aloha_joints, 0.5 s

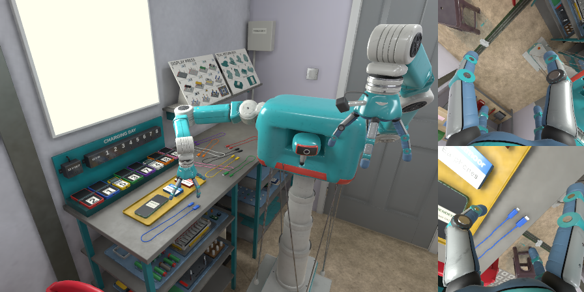R joints 41 79 -45 114 -96 86 143, 391 -398 85, -1 0 -100, 20 98 0, 102, tips 0 -58 123, 96 0 108, 0 57 123, -96 0 108. L joints 127 35 -104 28 -52 114 -70, 539 219 485, 0 -1 -100, 0 -100 1, 126, tips 0 73 123, 73 0 123, 0 -73 123, -73 0 123. Torso joints 508. Base. Camera 1151 205 741, -78 -46 -42, -50 87 -2
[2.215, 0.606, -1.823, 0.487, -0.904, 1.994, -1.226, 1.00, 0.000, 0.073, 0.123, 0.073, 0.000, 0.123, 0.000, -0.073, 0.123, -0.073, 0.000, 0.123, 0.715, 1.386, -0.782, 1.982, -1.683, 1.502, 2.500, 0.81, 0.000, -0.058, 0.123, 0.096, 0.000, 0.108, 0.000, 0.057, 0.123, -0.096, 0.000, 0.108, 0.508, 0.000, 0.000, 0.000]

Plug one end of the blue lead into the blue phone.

[2.215, 0.605, -1.823, 0.487, -0.904, 1.994, -1.226, 1.00, 0.000, 0.073, 0.123, 0.073, 0.000, 0.123, 0.000, -0.073, 0.123, -0.073, 0.000, 0.123, 0.668, 1.355, -0.812, 1.970, -1.745, 1.452, 2.510, 0.61, 0.000, -0.045, 0.123, 0.096, 0.000, 0.108, 0.000, 0.044, 0.123, -0.097, 0.000, 0.108, 0.508, 0.000, 0.000, 0.000]
